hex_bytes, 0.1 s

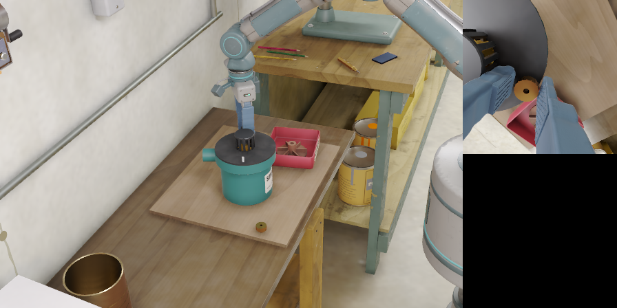R -18 846 1412, 1 100 0, -22 0 98, 31. Base. Camera 1017, -4 55 83, 100 6 0

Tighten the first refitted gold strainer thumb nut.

82B7FC7FF7F480553BA86800800800
